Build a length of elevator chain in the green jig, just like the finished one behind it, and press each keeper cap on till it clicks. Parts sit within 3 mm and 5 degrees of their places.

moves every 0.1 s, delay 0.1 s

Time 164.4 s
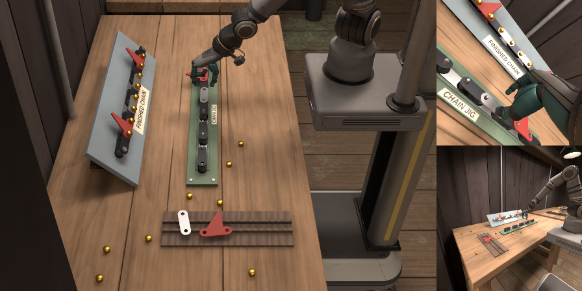C542 R491722567499600503400499504018t513518605i513561606m505536562e576624567

B511544500
B512547499
B510539499
B506524500
hold
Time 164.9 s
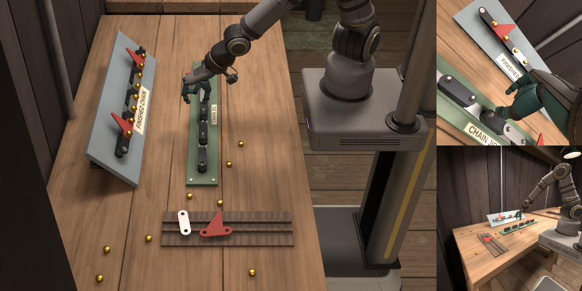C542 R486723546500600504400500504018t513518605i513561606m505536562e572624548

hold
hold
hold
R499500499
hold
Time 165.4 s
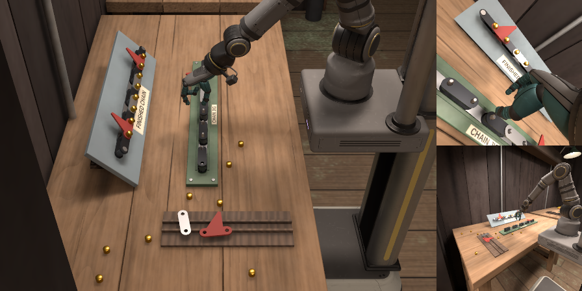C542 R486723545500600503400499504018t513518605i513561606m505536562e571624546

hold
R500495493
R499491482
R498490465499499500500
R497492450
R497496440499498500500
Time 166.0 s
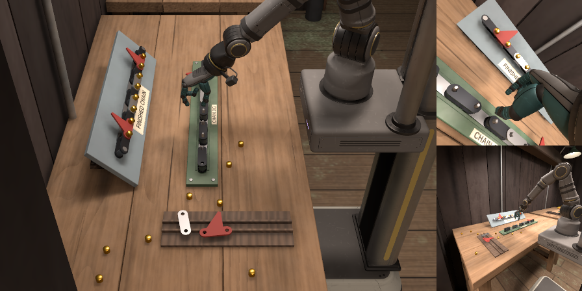C542 R485720539500600503400499503018t513518605i513561606m505536562e573625541

R497498435
R497499433
R497500433499499500500
R497500433499498500500
R497500433
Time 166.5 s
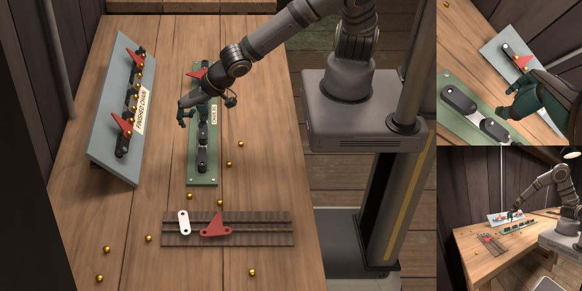C542 R484720515500600503400500502018t513518605i513561606m505536562e576630529

R497500433499498500500
R497500433
R497500433499498500500
R497500433
R497505434499498500500
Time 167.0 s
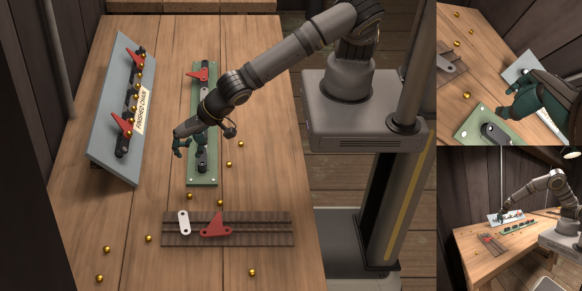C542 R483720485500600502400500499018t513518605i513561606m505536562e575643514

R497512435
R497523438498498500500
R497531443
R498531455
R498525469
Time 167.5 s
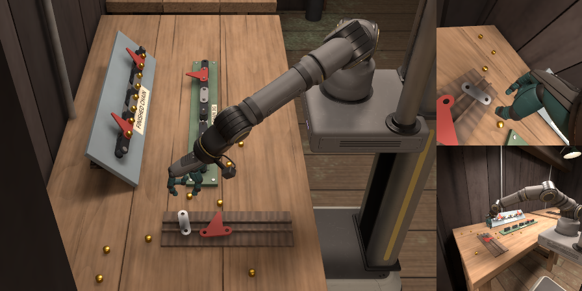C542 R482727459500600501400500497018t513518605i513561606m505536562e569660506

R499515484499499500500
hold
hold
hold
hold
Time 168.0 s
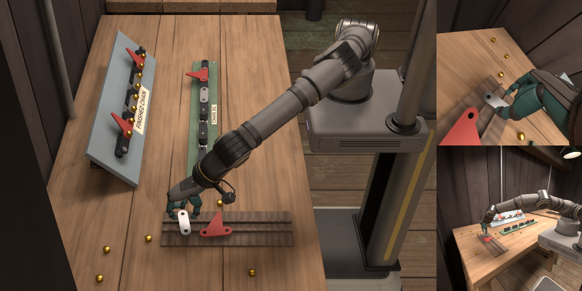C542 R481732453500600500400500496018t513518605i513561606m505536562e567665505

hold
hold
R499498501
hold
R499498501
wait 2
R500506501
R500513501
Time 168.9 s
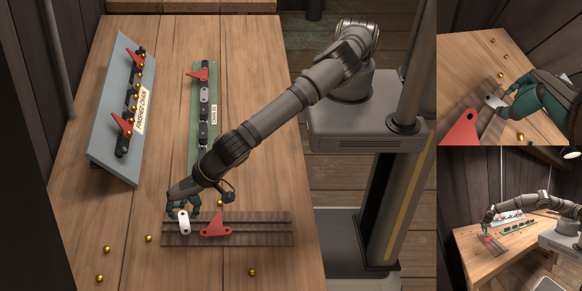C542 R481732453500600500400500496018t513518605i513561606m505536562e567665505

R501516501
R500514501t500501500i500498500
R500510501t500502500
R500506501
R500503501
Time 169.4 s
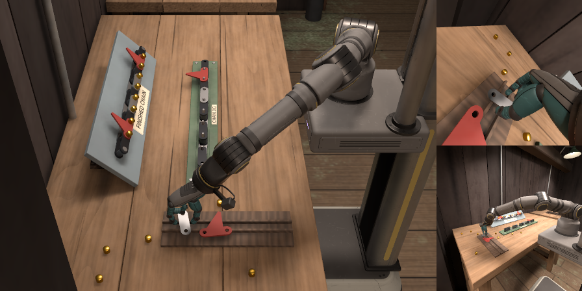C542 R481737453500600500400500496017t513518605i513560606m505536562e566668504

hold
hold
Rt500503500i500495500
Rt500505500i500493500
Ri500493500
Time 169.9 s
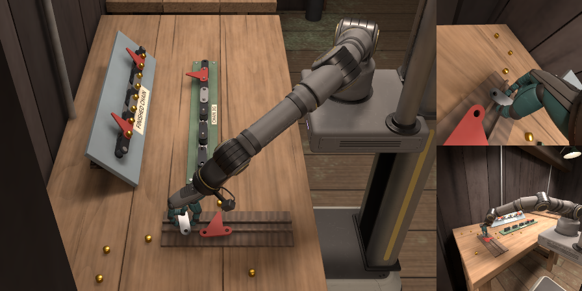C542 R481738453500600500400500496012t513521605i513556606m505536562e566668504

Rt500501500i500496499
Rt500506498i501492497
Rt501511497i502488496m500500498
Rt501515496i502486496m500500497
Ri502487496
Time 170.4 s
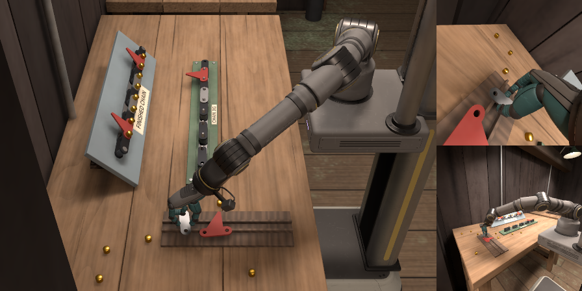C542 R481738453500600500400500496010t513522604i513553605m505536561e566668504

Rt501515496m500500497
hold
Rm500500497
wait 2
R500486502m500500498
R500473506
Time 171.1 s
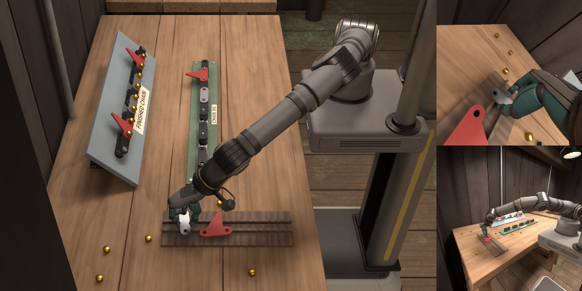C542 R481738453500600500400500496009t513522604i513553606m505536556e566668504

R501464518500501501500
R503465534500502501500m500501498
R505474550500503500500e523458511
R506483562500503500500
R507492568500503499500
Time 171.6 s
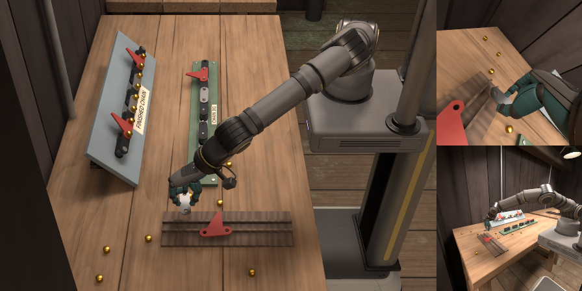C542 R482727461499600500400499498010t513522604i513553606m505537553e571656507

R507496570500503500500
R507499571501503499500
R507500572501503500500
R507500571501503499500
R508500571501503500500
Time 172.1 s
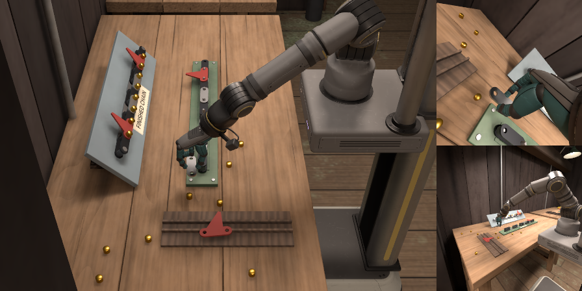C542 R485725489499600500400499502010t513522604i513553606m505537553e577641515

R507500571500503500500
R507500571500503500500
R507500571500503499500
R507500570501503499500
R507502567501503499500
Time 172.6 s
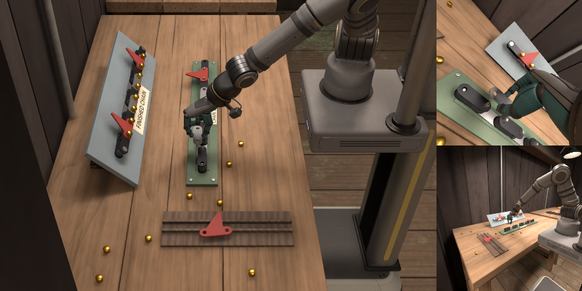C542 R488725517499600500400499506010t513522604i513553606m505537553e576630528

R506505561501503500500
R504507548500503500500
R503508534
R501506519
hold
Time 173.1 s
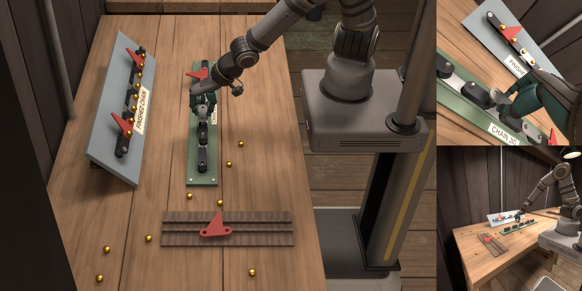C542 R490727540499600500400499510010t513522604i513553606m505537553e573625540

hold
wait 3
R500500501
R500501501
hold
R500501500
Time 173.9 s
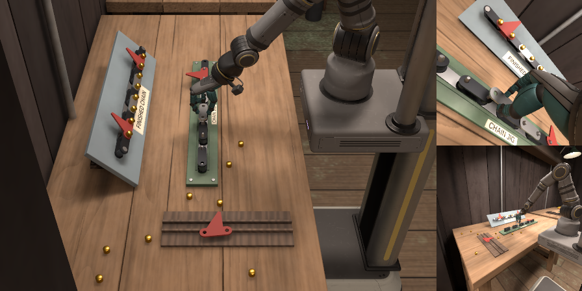C542 R491728542499600500401499510010t513522604i513553606m505537553e572625541

R500500500
hold
hold
R500502501502500500500
R500503500503499500500
R499504500
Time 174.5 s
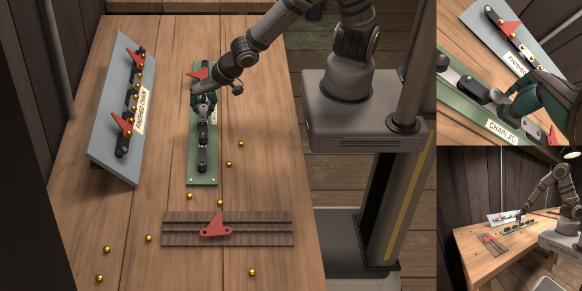C542 R491728542500600501401499510010t513522604i513553606m505537553e572625541

R499504500502500500500
R499505501
R500506501
hold
hold
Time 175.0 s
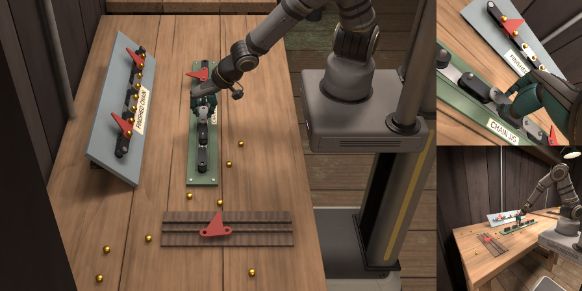C542 R491730542500600504400499510010t513522604i513553606m505537553e571627538

hold
hold
R500503501
R500505501t500511497i501490497
Rt500504499i500497499
Rt500499500i500501500
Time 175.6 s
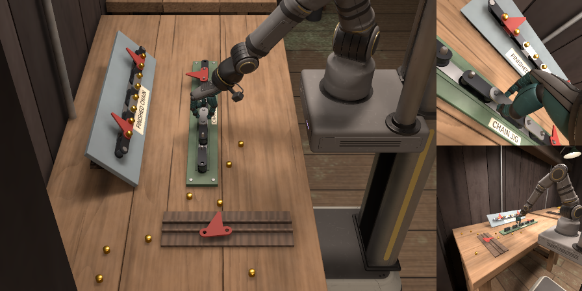C542 R491732542500600504400499510010t513522604i513553606m505537553e570627537

Rt500499500i500501500
R499500501t500498500i500501500
Rt500498500i500502500
Rt500495500i500506500m500500501
Rm500499504
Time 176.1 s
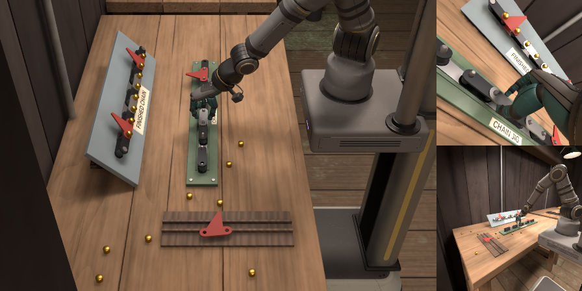C542 R491732542500600504400499510016t513519604i513558606m505537553e570627537

Rt500498500m500500505
Rt500501500i500501500m500500505
R500498500m500500505
R500491499500499500500m500500502
R500484495m500500502
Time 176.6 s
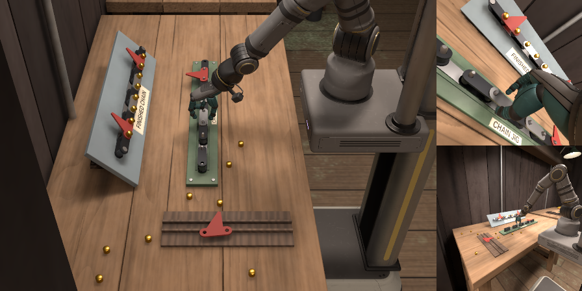C542 R491732542500600504400499510019t513518605i513561606m505537560e570627537

R501482483500496500500m500500502
R502485467499493500500t499498500i500501500
R503491449499491500500t499492500i500507499
R504495437499490500500t500487500i500512499
R505498430499490500500t500484500i500516500
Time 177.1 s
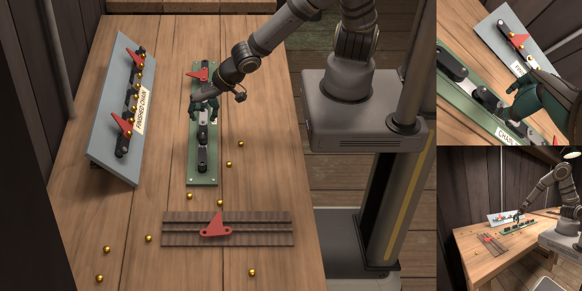C542 R491726531499600503400499502025t512514605i513565605m505537562e575626536

R506499428499489500500t500488500i500512500
R505500428499489500500
R505500428499489500500
R505500428499489500500
R505499428499489500500
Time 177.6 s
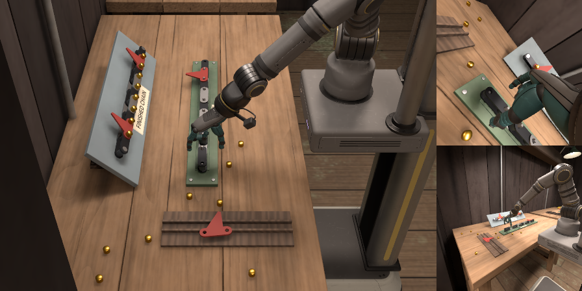C542 R493726501499600502401499487046t512499605i512579605m505537562e579631526

R505499428499490499500
R505500428499490499500
R505500428499489499500
R505501429498489500500
R505507433498489500500
